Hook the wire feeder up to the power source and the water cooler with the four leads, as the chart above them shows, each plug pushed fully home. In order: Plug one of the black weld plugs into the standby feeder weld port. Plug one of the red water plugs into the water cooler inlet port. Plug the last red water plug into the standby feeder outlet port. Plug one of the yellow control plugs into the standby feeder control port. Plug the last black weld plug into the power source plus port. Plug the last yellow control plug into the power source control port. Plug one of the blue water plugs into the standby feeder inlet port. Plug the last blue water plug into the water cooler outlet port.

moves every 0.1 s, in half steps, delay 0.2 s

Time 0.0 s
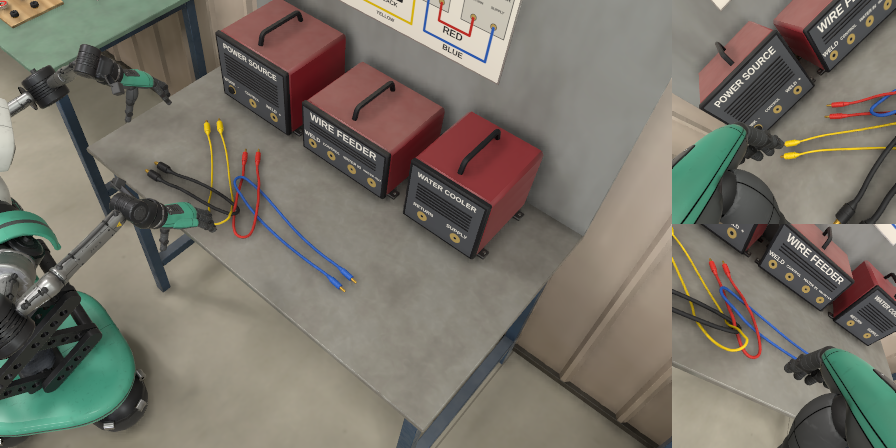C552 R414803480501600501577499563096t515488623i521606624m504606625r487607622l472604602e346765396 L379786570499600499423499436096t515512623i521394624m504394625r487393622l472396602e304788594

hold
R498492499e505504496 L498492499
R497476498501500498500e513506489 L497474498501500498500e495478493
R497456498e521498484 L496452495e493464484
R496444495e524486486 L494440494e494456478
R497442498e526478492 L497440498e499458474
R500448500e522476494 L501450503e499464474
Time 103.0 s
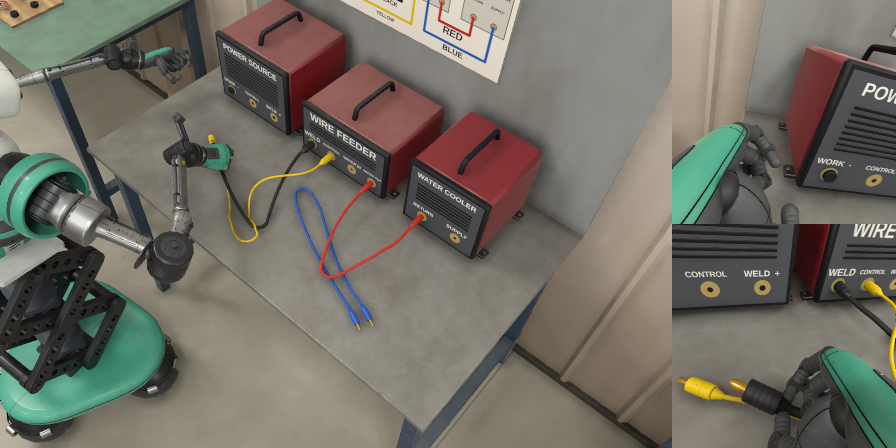C552 R417839578486586549597503522003t517534606i518558608m506545563r490543556l478542551e408804464 L388822650577557471456515411025t516481607i517426608m506456575r490460566l478461560e261805611

R517498526502540501500
R522498526502542501500
R526500527502542501500e490526568
R530502529501540498500
R536502530501540498500
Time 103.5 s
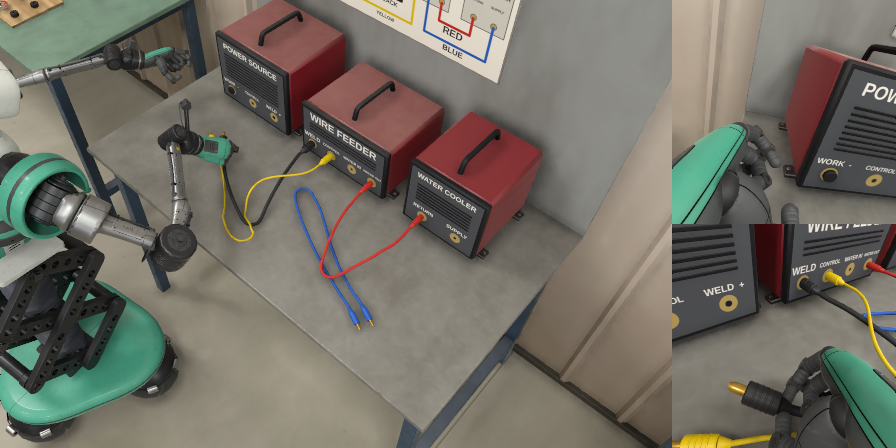C552 R424839586505584554598505483003t516534606i518558608m506545563r490543556l478542551e405814479 L388822650577557471456515411025t516481607i517426608m506456575r490460566l478461560e261805611

R537504528500540500500
R537504528500540500500
R537506528500538500500
R537506528500534500500
R537506528503532499500
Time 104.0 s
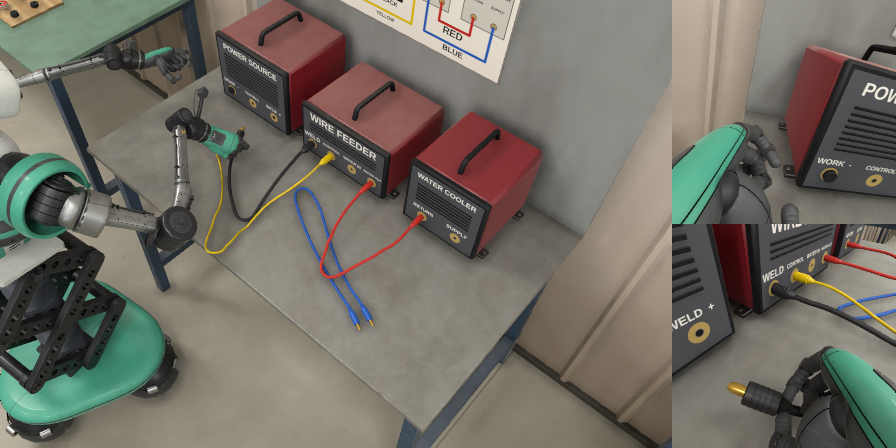C552 R433840593520584550589506454003t516534606i518558608m506545563r490543556l478542551e401817497 L388822650577557471456515411025t516481607i517426608m506456575r490460566l478461560e261805611

R536506530504528500500
R535508532508524502500e487486550
R533510531510520503500
R531510527511516502500
R519506516
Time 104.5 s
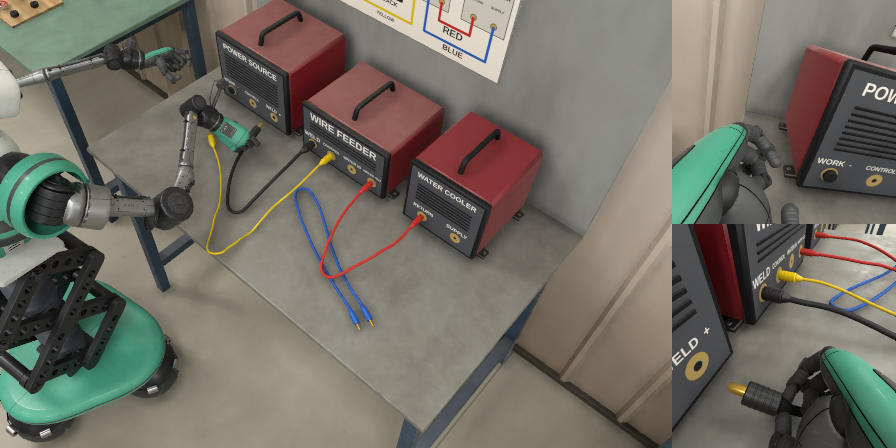C552 R442842601530583548575510435003t516534606i518558608m506545563r490543556l478542551e397815511 L388822650577557471456515411025t516481607i517426608m506456575r490460566l478461560e261805611

R508500507503504499500
hold
hold
R507500504
R515500511
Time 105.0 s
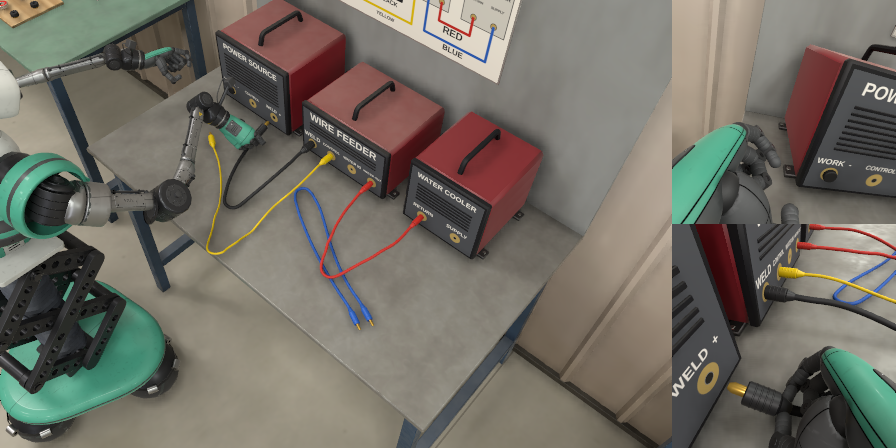C552 R445843603532581548573512432003t516534606i518558608m506545563r490543556l478542551e396814514 L388822650577557471456515411025t516481607i517426608m506456575r490460566l478461560e261805611

R517498515
R514496515
R511496513
R508494509
R505492507
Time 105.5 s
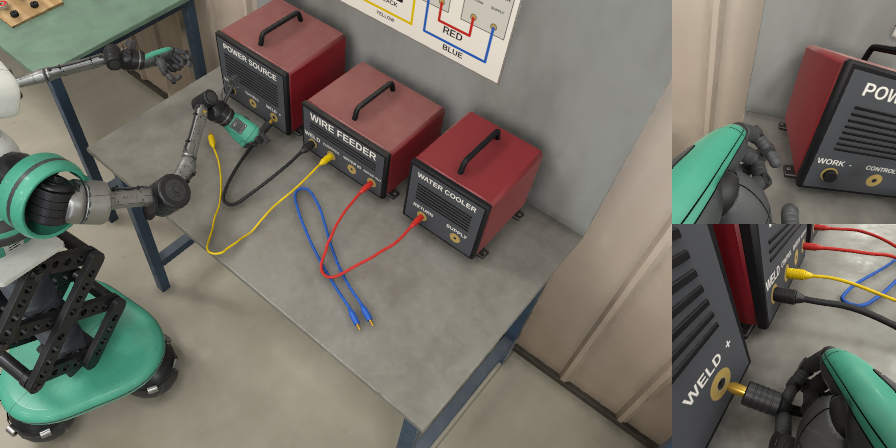C552 R449843606532581548573512432003t516534606i518558608m506545563r490543556l478542551e395812518 L388822650577557471456515411025t516481607i517426608m506456575r490460566l478461560e261805611

R504492505499500502500
R501486503498500503500
R499484502495500504500
R497482501495498504500
R497480501495498504500
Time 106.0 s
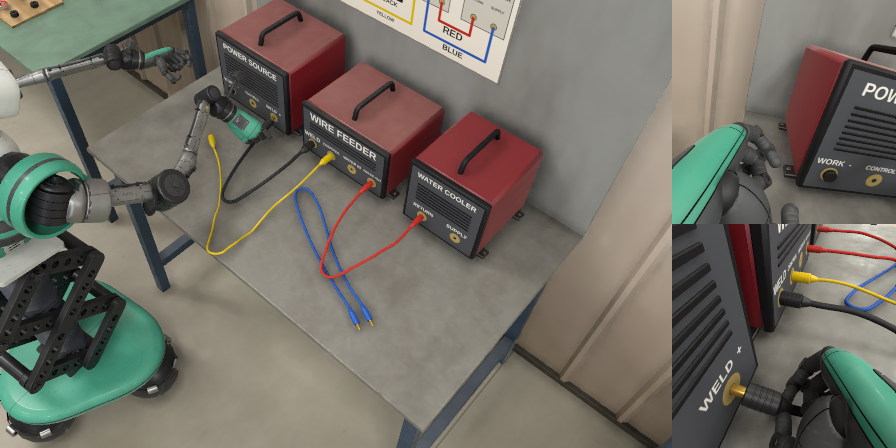C552 R449840607530583546573512432003t516534606i518559609m506545563r490543556l478542551e395810520 L388822650577557471456515411025t516481607i517426608m506456575r490460566l478461560e261805611

R499478502495498504500
R499480502495498504500
R501486503
hold
hold
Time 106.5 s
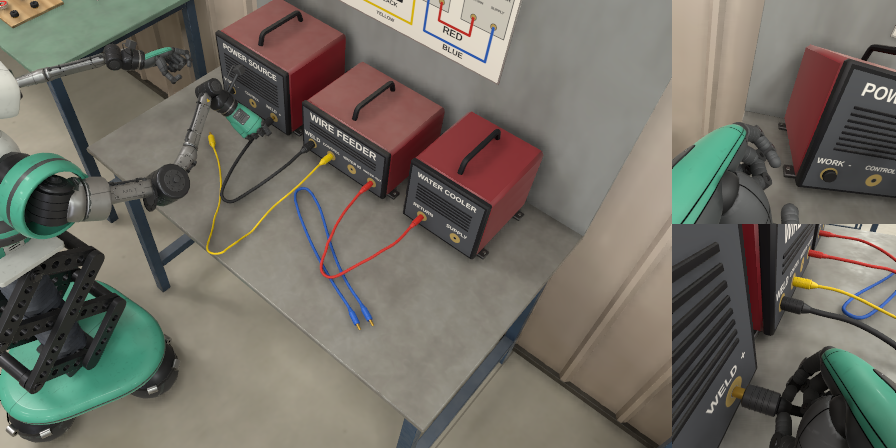C552 R449838607526586543573512433003t516534606i518559609m506545563r490543556l478542551e395807522 L388822650577557471456515411025t516481607i517426608m506456575r490460566l478461560e261805611

R498492503
Rt503511495i503487493
R500492507t503512494i503487492
R502490513i502486491
R503488518t502512493
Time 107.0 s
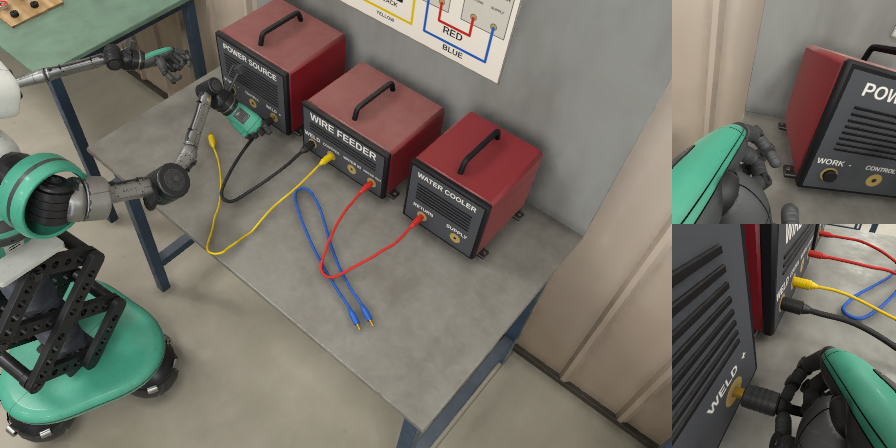C552 R449838607526587543573512433003t517534607i522560610m506545563r490543556l478542550e395807523 L388822650577557471456515411025t516481607i517426608m506456575r490460566l478461560e261805611

R503488518
R508488523
R513488526
R513488529
R514488531
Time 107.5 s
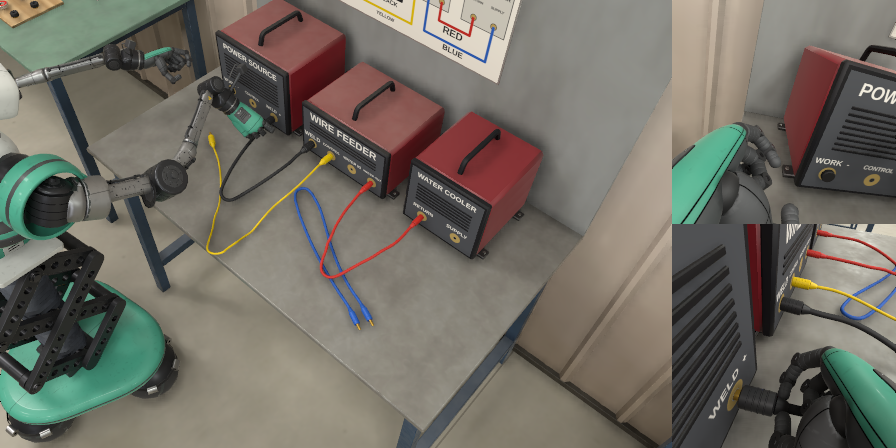C552 R450838607526587542572512431003t516534607i523559609m506545563r490543556l478542550e394805525 L388821649577557472456515412025t516481607i517426608m506456575r490460566l478461560e261805611

hold
hold
R506490522
R503490518
R501492514
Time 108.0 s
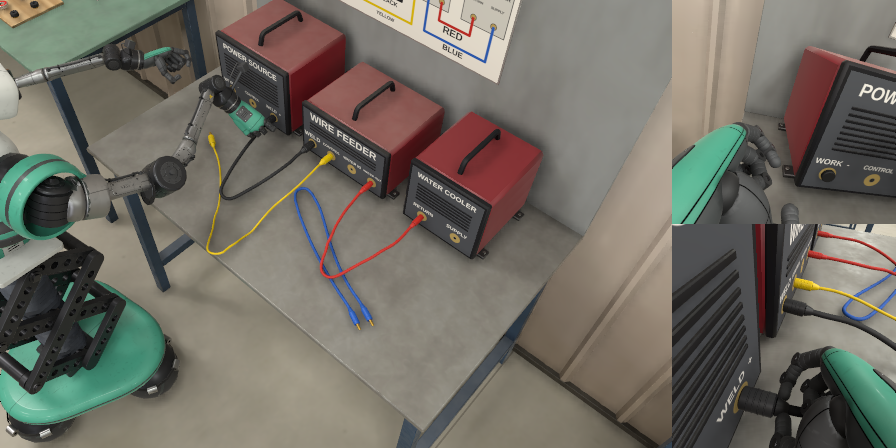C552 R451837608526587542571512431003t516533607i523559609m506545563r490543556l478542550e393804526 L387821649577557472456515411025t516481607i517426608m506456575r490460566l478461560e261805611

R497492512
R497492512
R497490512
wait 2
R498494508
R499496506
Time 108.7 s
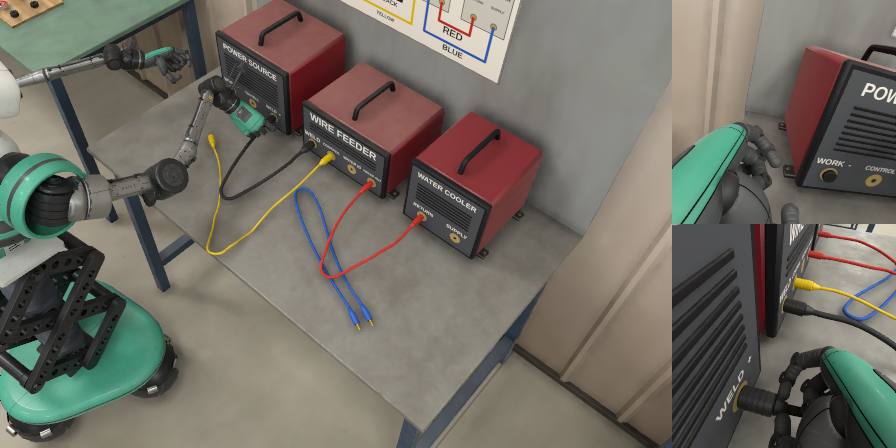C552 R450837608526587542572512431004t516533607i524559609m506545563r490543556l478542550e394805525 L388822650577557472456515411025t516481607i517426608m506456575r490460566l478461560e261805611

R502498508
R506496513
R509496517
R511496518
hold
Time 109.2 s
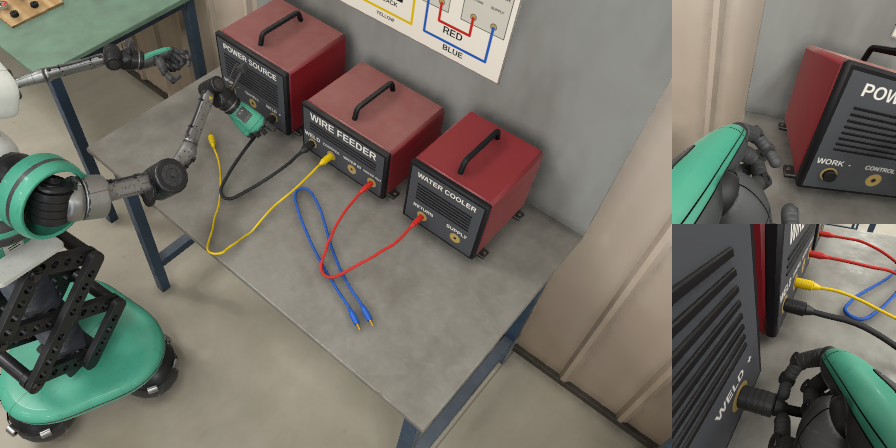C552 R451838608526587542572512432004t516533607i524559609m506545563r490543556l478542550e393805525 L387821650577557472456515411025t516481607i517426608m506456575r490460566l478461560e261805611

hold
R505496512
R499496506
R496496500
R491496495e512506484
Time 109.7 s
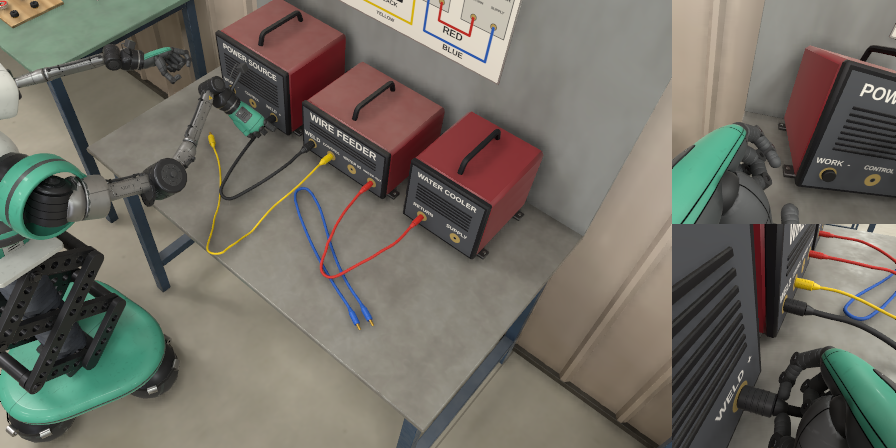C552 R451838608527586543572512432004t517533607i524559609m506545563r490543556l478542550e394806525 L388821650577557471456515411025t516481607i517426608m506456575r490460566l478461560e261805611

R491498495
hold
hold
Ri496486492 L478498515
Rt501509495i495491494m500500502r500499502l500500502 L457498535
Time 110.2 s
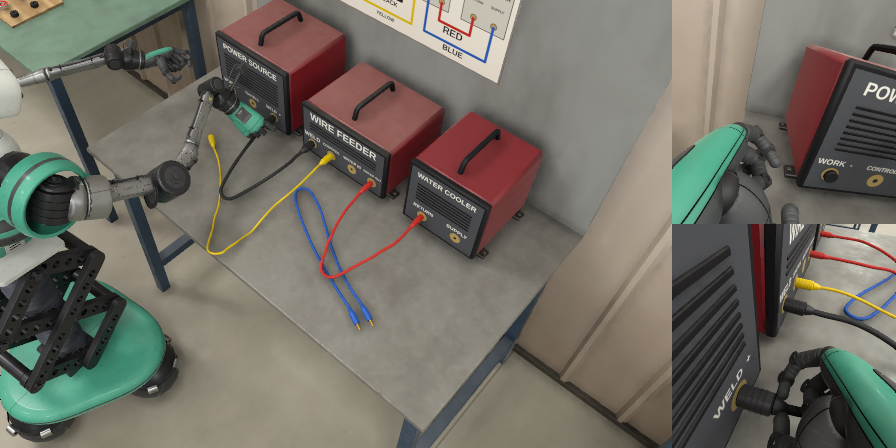C552 R450838608526586543573512432004t517533607i525559609m506545563r490543556l478542550e395806523 L388822650577557471456515411025t516481607i517426608m506456575r490460566l478461560e261805611

Rt500500499i494500497m500499506r500498506l500499503 L435498557
R493494496t500493500i496508498m500497509r500499506l501497507 L426498563
R492480493t499491501i498510500m500499509r500499508l500498508 L433496556
R492464491i498509500r500499507l500499507 L451498541
R487454486500492500500t500497499i499503500r500499504l500500505 L475500523
